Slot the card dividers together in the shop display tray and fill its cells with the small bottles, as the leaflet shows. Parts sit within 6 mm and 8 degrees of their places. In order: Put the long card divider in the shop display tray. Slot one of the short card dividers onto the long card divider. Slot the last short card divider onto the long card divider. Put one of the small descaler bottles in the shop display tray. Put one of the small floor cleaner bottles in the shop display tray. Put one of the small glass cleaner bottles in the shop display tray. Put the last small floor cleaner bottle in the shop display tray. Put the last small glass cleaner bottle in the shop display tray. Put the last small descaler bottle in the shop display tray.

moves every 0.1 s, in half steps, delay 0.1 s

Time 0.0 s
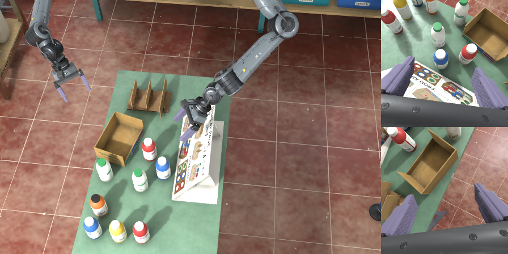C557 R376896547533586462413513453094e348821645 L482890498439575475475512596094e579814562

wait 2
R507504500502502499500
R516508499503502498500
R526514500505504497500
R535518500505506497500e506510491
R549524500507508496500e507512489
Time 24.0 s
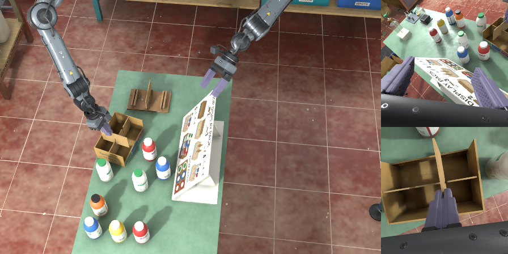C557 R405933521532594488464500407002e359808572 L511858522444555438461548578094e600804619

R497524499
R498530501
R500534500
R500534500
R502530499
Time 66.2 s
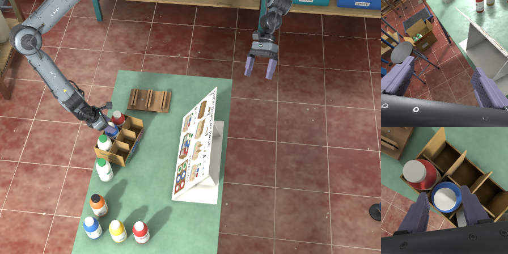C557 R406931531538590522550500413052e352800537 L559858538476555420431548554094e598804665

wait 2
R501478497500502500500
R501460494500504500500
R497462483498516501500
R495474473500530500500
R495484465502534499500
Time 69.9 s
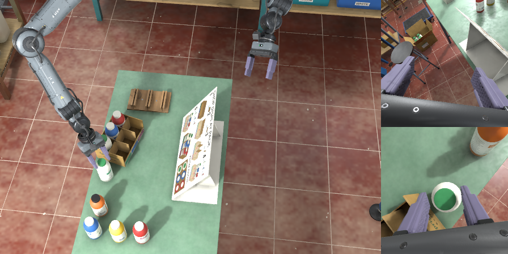C557 R401932485528590467424500435052e353804537 L559858538476555420431548554094e598804665

hold
hold
R502498499500500500460
R502500499500500500460
R500500500500500500460
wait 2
R500500500500500500460
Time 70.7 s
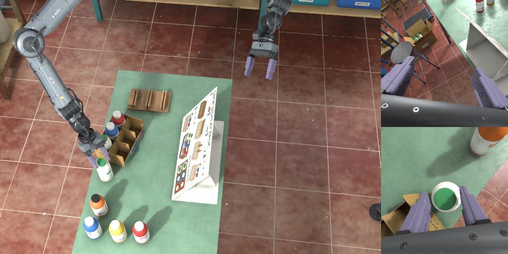C557 R401932485528590466424500435041e353804537 L559858538476555420431548554094e598804665

R500500500500500500490
R500500500500500500490
R500500500500500500490
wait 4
R500478500500502500500
R501454502500504500500
R505430504500506500500
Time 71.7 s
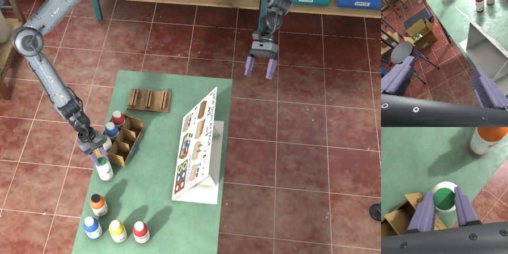C557 R401928486528590466423500436033e353803537 L559858539476555420431548554094e598804665

R508414514500508500500
R515408521500510500500
R521410530500512500500
R528418542499510498500
R534428552499510498500
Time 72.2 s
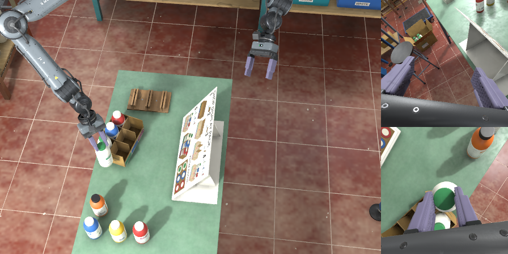C557 R405905492524590464417499444033e343790544 L559858538476555420431548554094e598804665

R538440559500510500500
R540452558500510500500
R534472547501508497500
R525490536
R513498520500502500500
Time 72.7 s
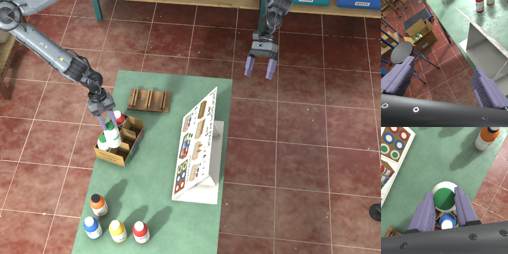C557 R414893506522590462413500451033e339785548 L559858539476555420431548554094e598804665

hold
hold
hold
hold
R500512500
R503528501500498500500
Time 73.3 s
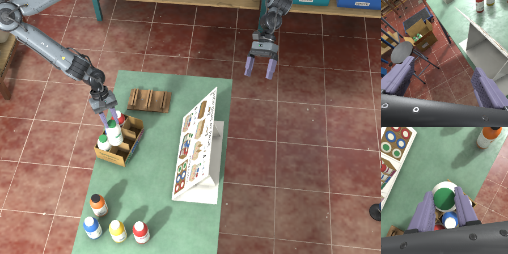C557 R415893508521590462413500451033e339785548 L559858538476555420431548554094e598804665

R503548501
R499562498
R498568501e523530476
R499568503
R502574499
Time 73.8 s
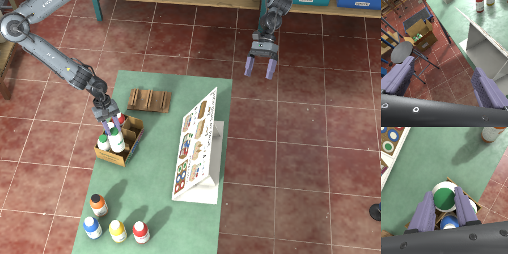C557 R416907508521590462413500451033e343792543 L559859539476555420431548554094e598804665

R498582501
R498576501
R498560501
R500540500
R500522500
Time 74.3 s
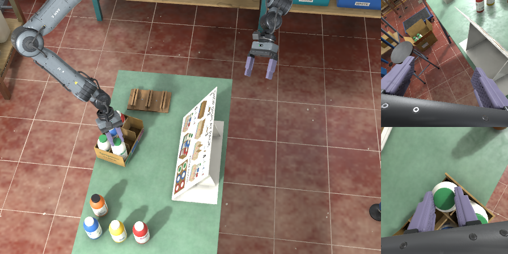C557 R416929508522590462413500450033e352805539 L559858538477555420431548554094e598804665

hold
R498500501
hold
hold
R500502500500500500519
hold
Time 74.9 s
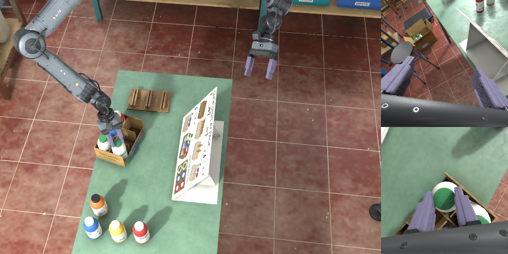C557 R416931508522590462413500451033e353806538 L559858538476555420431548554094e598804665

hold
hold
hold
hold
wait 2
R499478498
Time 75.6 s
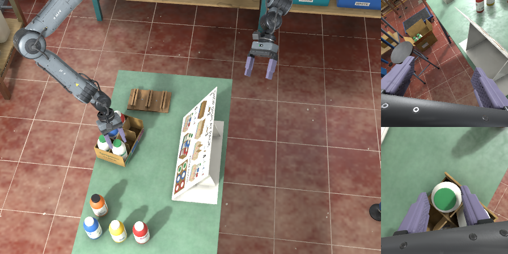C557 R416931508522590462413500450052e353807538 L559858538476555420431548554094e598804665

R499456494
R493444476500508500500
R491440454500514500500
R485442434500518500500
R480446418500520500500
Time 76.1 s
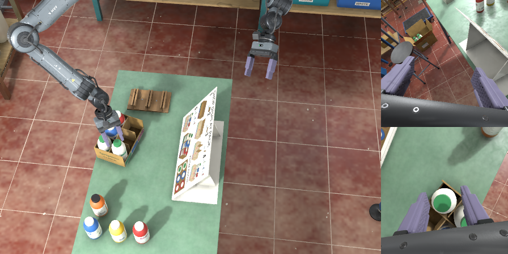C557 R415921504520590461411500454052e349800540 L559858538476555420431548554094e598804665

R480448414500520500500
R480448414500520500500
R480450414501520502500
R480450414501520502500
R480448414500522500500
